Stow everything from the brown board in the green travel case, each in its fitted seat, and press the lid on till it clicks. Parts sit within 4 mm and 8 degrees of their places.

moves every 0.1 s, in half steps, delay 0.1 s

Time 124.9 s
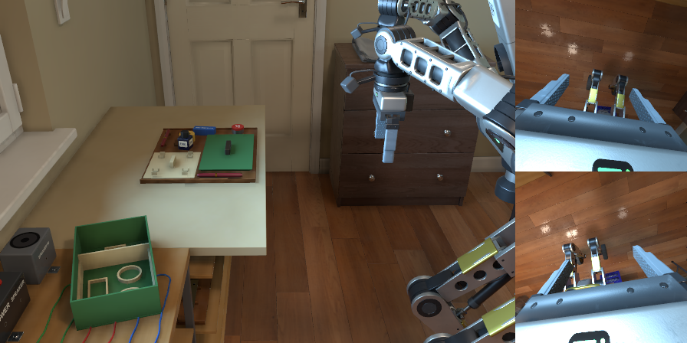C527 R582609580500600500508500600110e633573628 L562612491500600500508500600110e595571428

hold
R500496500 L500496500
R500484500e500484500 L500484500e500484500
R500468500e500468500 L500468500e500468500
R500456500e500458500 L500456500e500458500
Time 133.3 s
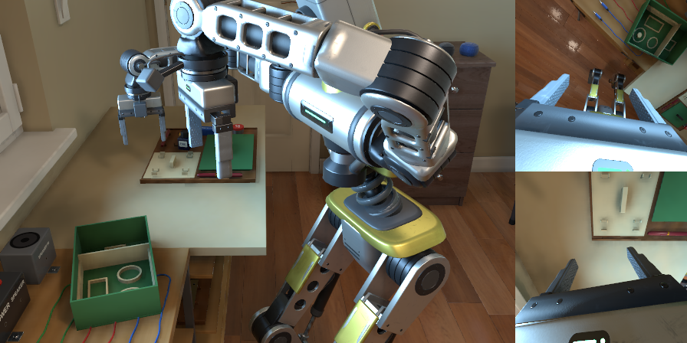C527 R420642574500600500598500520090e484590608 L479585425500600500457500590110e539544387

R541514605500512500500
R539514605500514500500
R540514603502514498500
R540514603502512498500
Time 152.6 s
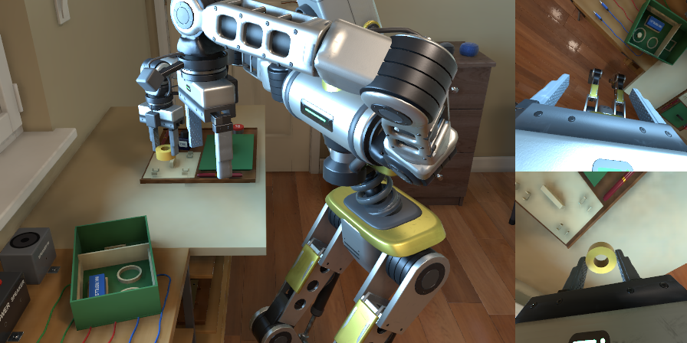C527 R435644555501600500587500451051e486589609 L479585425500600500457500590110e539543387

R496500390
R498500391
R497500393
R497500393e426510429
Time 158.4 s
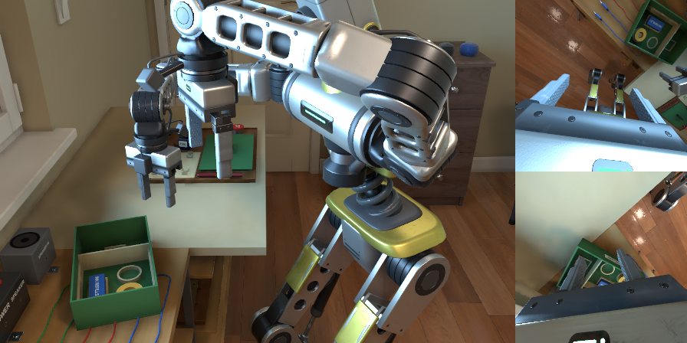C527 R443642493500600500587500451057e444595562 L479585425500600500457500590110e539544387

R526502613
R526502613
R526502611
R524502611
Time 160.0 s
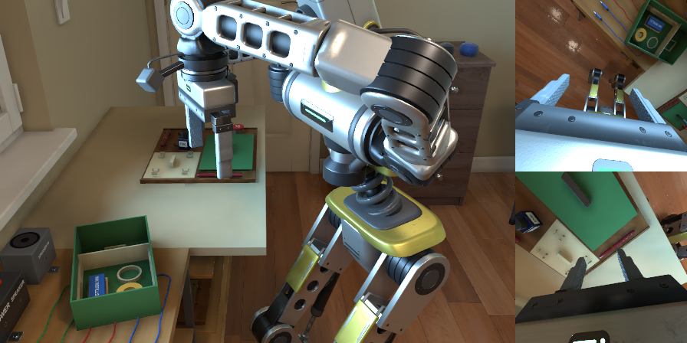C527 R464642588500600500587500451057e530584613 L479585425500600500457500590110e539543387

R525500609e544504486
R524500611e532500488
R524500611e523502491
R525502609e515502494
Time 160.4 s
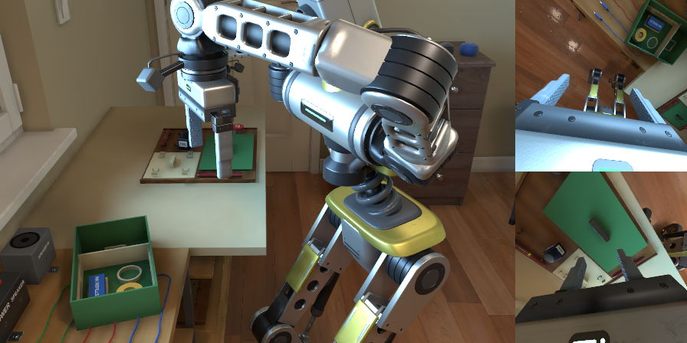C527 R470642612500600500587500451057e541585610 L479585425500600500457500590110e539543387

R525506609e504504499
R525510609e493506503
R523520606e489508504
R522532602e478514509
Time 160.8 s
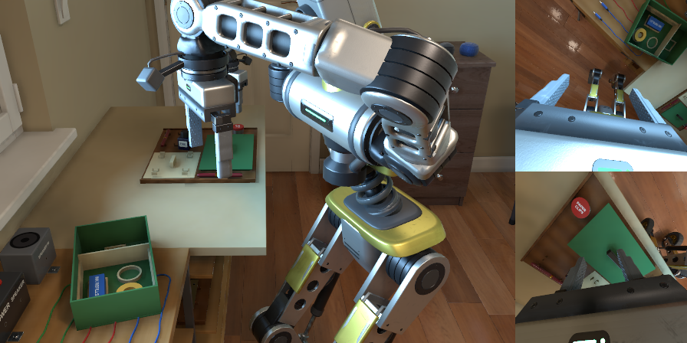C527 R475644635500600500587500451057e543586610 L479585425500600500457500590110e539543387

R519546592
R514562573
R507564548
R502552525
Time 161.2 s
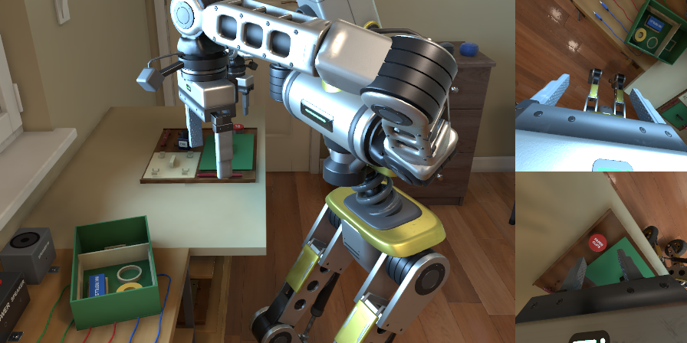C527 R479655653500600500587500451057e538590611 L479585425500600500457500590110e539543387

R499534508
R498518502
R498508500500500500500
hold
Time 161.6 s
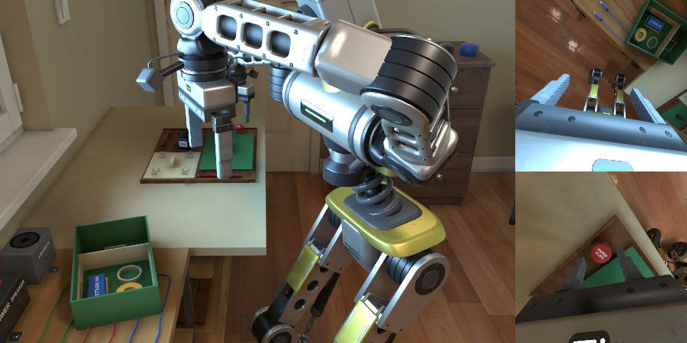C527 R479661655500600500587500451057e536593612 L479585425500600500457500590110e539543387

hold
hold
R498512498
R498524498e498516500
R498530500
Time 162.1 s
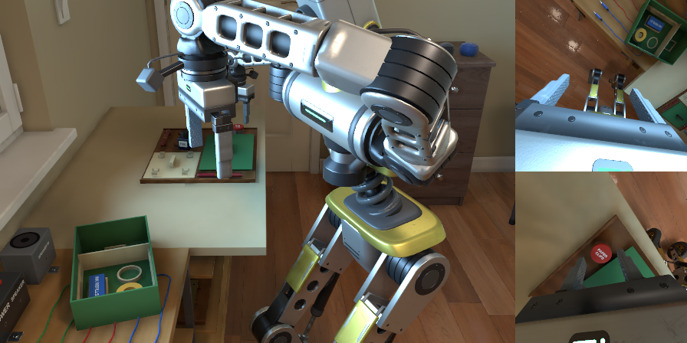C527 R479663655500600500587500451057e535593612 L479585425500600500457500590110e539543387

R500528500
R500520500
R500514500
hold
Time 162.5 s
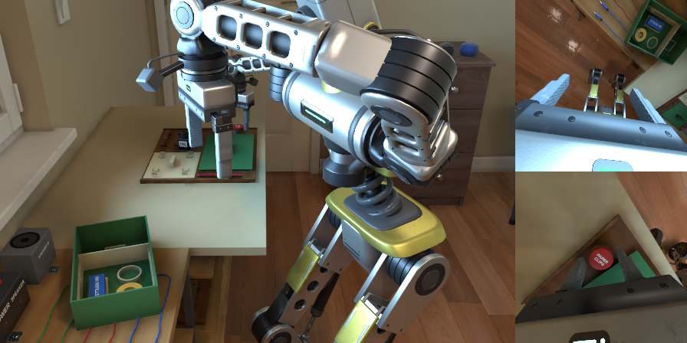C527 R479668655500600500587500451057e534596612 L479585425500600500457500590110e539543387

hold
hold
R500500500500500500460
R500500500500500500460
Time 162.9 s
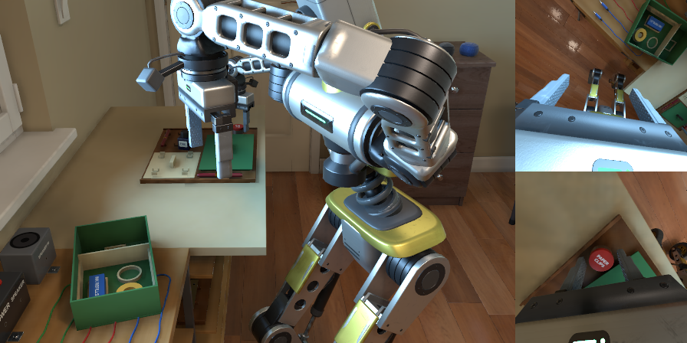C527 R479669655500600500587500451057e534596612 L479585425500600500457500590110e539543387

R500500500500500500460
R500500500500500500490
R500500500500500500490
R500500500500500500490
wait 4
R500476498
R499450494
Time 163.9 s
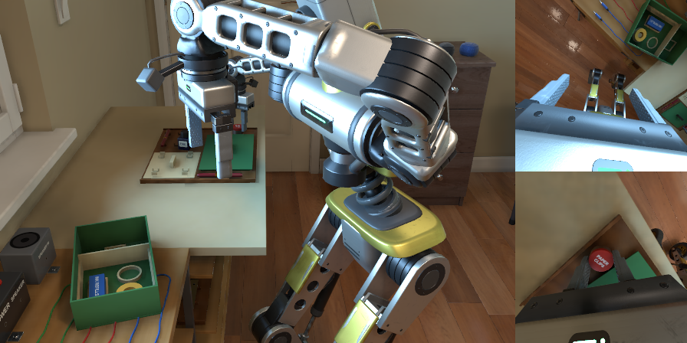C527 R479669655500600500587500451040e534596612 L479585425500600500457500590110e539543387

R495428477e521472495
R488420456e525474494
R480428430
R474446413
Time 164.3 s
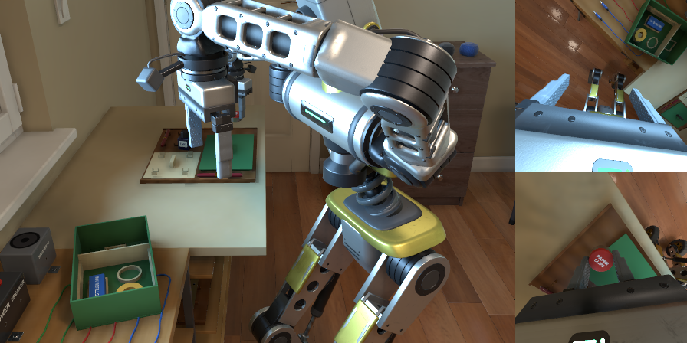C527 R477653648500600501587500451040e538591611 L479585425500600500457500590110e539544387

R474466401
R473478397
R471488395e500498500
R469494394e493502503
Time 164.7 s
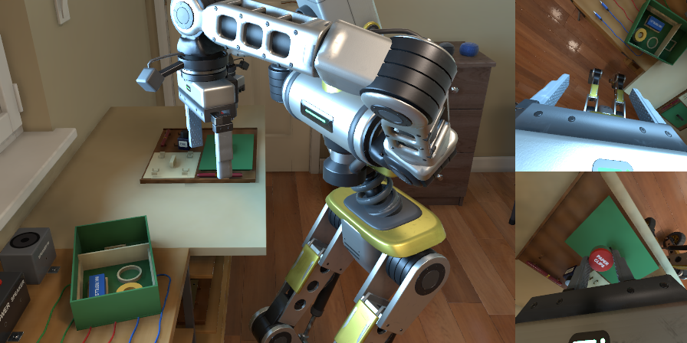C527 R472646627500600501587500451040e541586610 L479585425500600500457500590110e539543387

R471498395e485500506
R471500393e477498509
R471500393e462502513
R471502395e452502513
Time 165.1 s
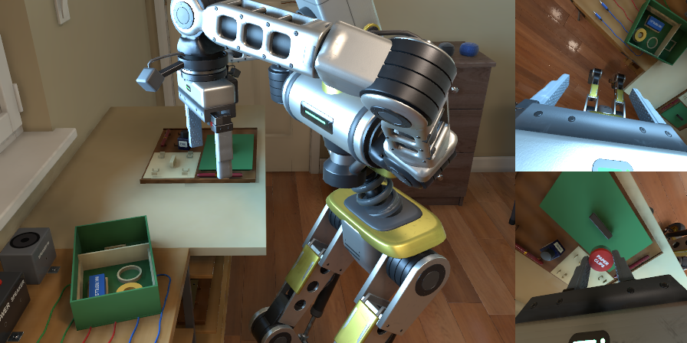C527 R465646604500600500587500451040e538586611 L479585425500600500457500590110e539544388

R469502394e439500513
R471502395e433508515
R471496395e420506511
R471500395e410504507
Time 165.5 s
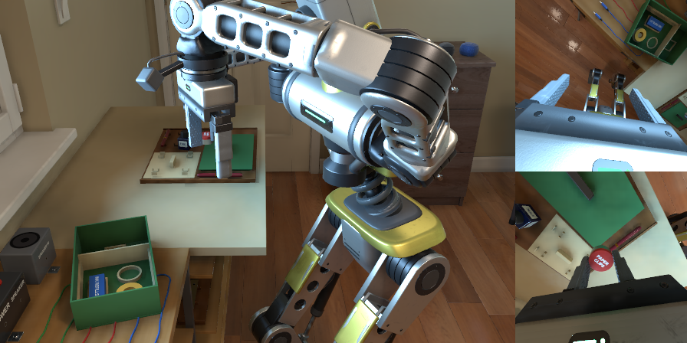C527 R459646581500600500587500451040e525587614 L479585425500600500457500590110e539543387

R471502395e397510499
R469500396
R471500397
R471500395
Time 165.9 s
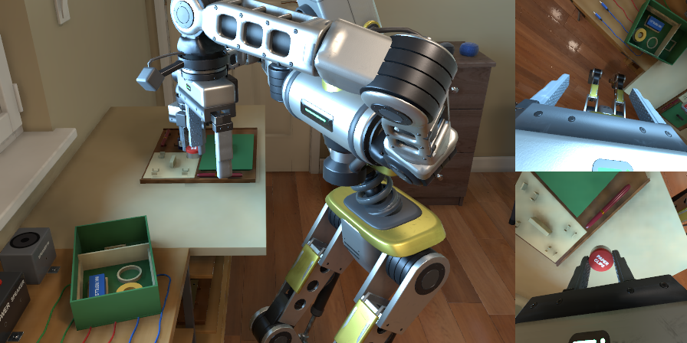C527 R453646559500600500587500451040e503588614 L479585425500600500457500590110e539543387

R471500395
R471500395
R471500395
R471498395500500502500
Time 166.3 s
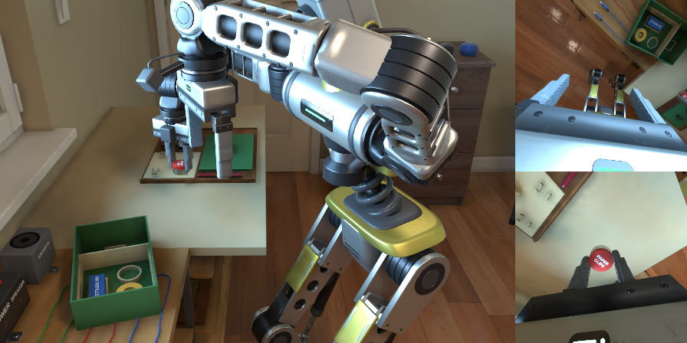C527 R447646539501600500587500451040e477590604 L479585425500600500457500590110e539543387

R471498395
R471500395
R471500395e427504404
R471500395e437500402
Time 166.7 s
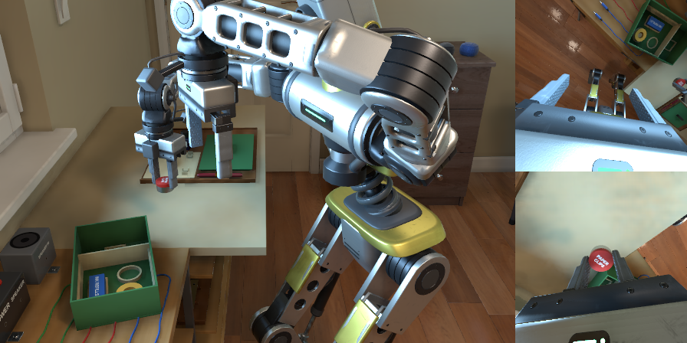C527 R440646513500600501587500451040e457593586 L479585425500600500457500590110e539543387

R471500395
R471504395
R471510395
R471518397
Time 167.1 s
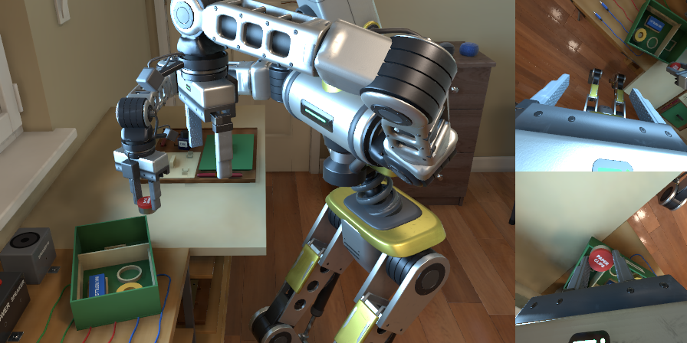C527 R434646490500600501587500451040e445594564 L479585425500600500457500590110e539543387

R472528401
R475540407
R480558430
R484570455
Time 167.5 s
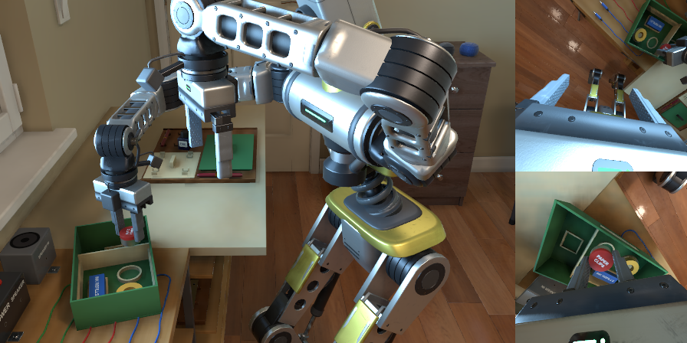C527 R429653470500600501587500451040e441597543 L479585425500600500457500590110e539543387

R493564481
R497546495
R498526502
R500512500
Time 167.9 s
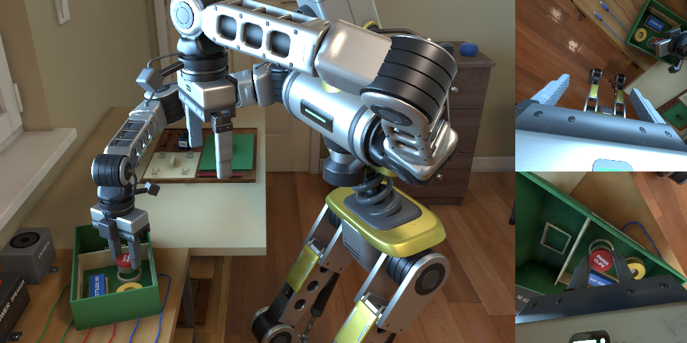C527 R427665466500600500587500451040e442603536 L479585425500600500457500590110e539543387

R500504500
hold
hold
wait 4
R502502500500500498500
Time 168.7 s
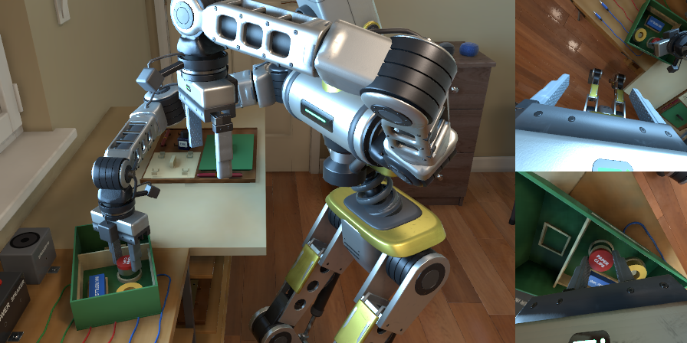C527 R427666466500600500587500451040e442603536 L479585425500600500457500590110e539543387

R502504502
R502506500500500498500
R500508500
R500512500
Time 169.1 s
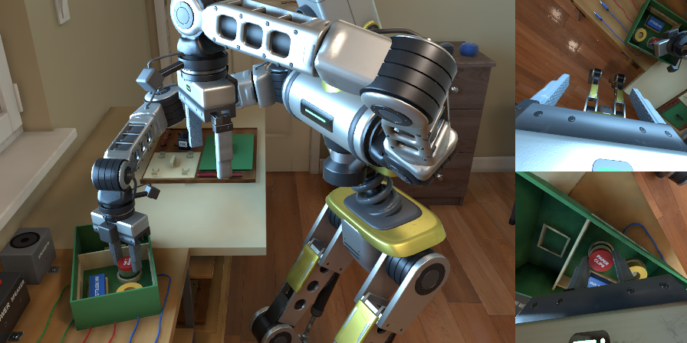C527 R428667466501600500587499451040e442604536 L479585425500600500457500590110e539543387

R500514500
R500512500
R500508500
R500504500
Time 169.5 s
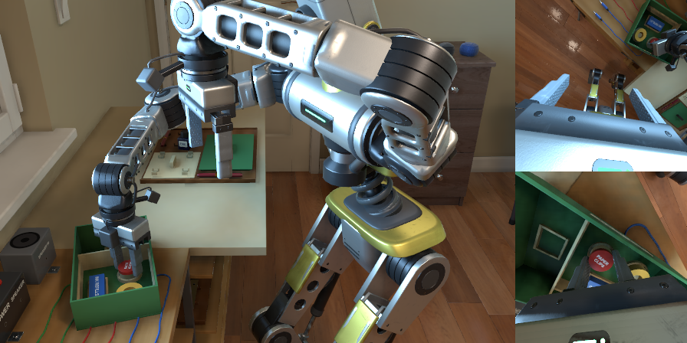C527 R428670466501600500587499451040e443605535 L479585425500600500457500590110e539543387

hold
hold
R500500500500500500512
hold
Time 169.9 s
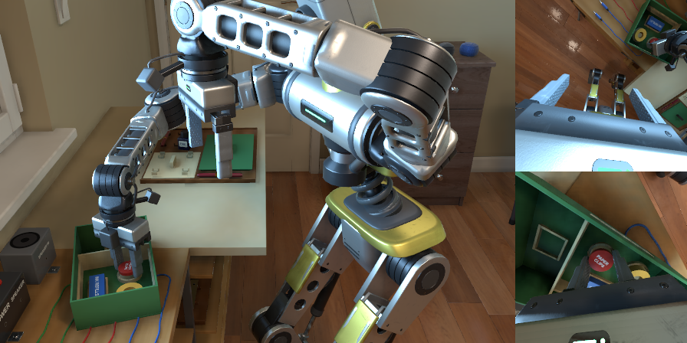C527 R428670466501600500587499451045e443605535 L479585425500600500457500590110e539543387

R500496500
R500476500
R501450504
R501424520
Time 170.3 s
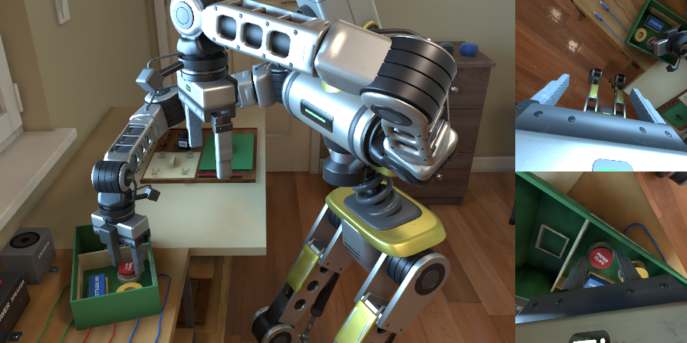C527 R428666466501600500587499451052e442604536 L479585425500600500457500590110e539543387

R502412541500498500500
R504420567500496500500
R505438588500494500500
R507458602
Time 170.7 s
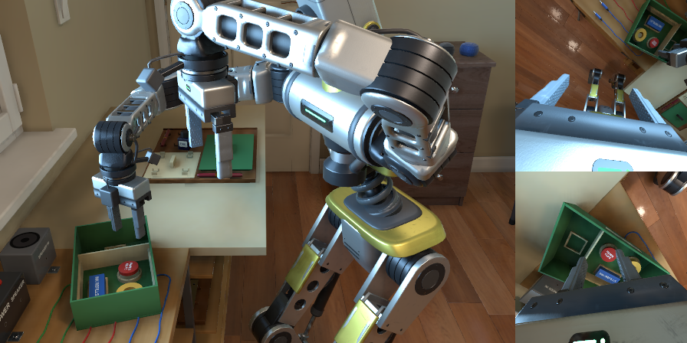C527 R428650477501600500588499453052e441597545 L479585425500600500457500590110e539543387

R508472608500496498500e522480600
R508484610500496498500
R508492612500496500500
R508498612502494500500
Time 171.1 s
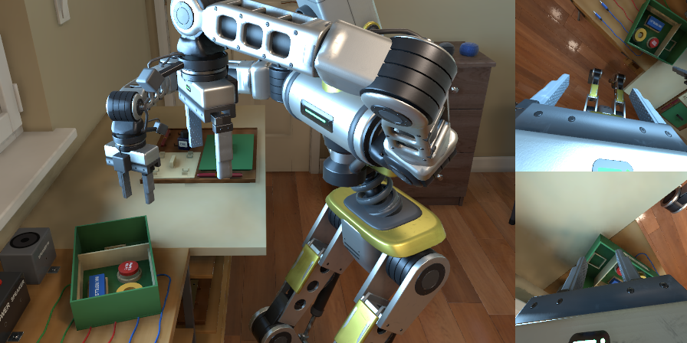C527 R430644500501600499590499456052e446593567 L479585425500600500457500590110e539543387

R508500612
R506500612502496498500
R506500612500496498500
R508502612500494500500
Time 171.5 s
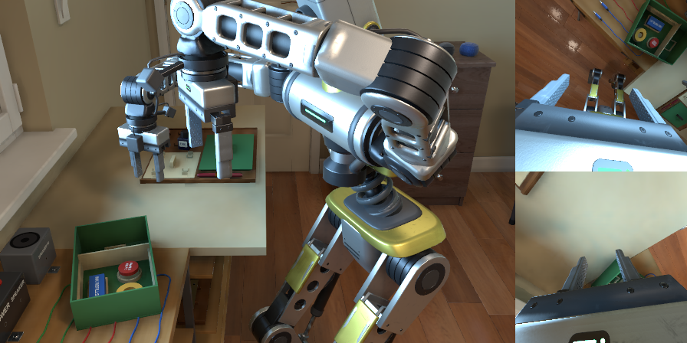C527 R431644524500600500591500459052e458592588 L479585425500600500457500590110e539543387

R508502612
R508500610500496500500
R508500610500496498500
R508500612502496498500
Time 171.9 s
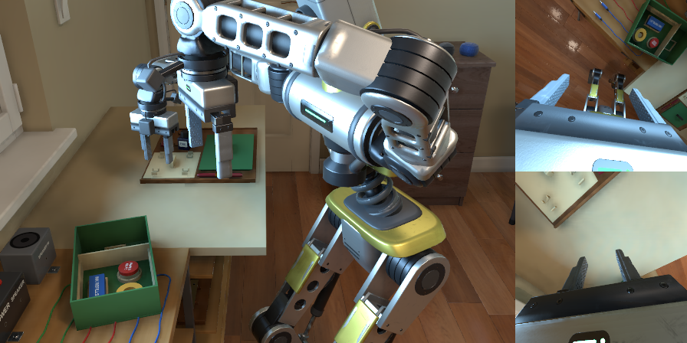C527 R433644548500600499593499462052e476591603 L479585425500600500457500590110e539543387

R508500612502496500500
R506500612500496500500e576496531
R508500612500494500500e572500523
R508500612e560498515
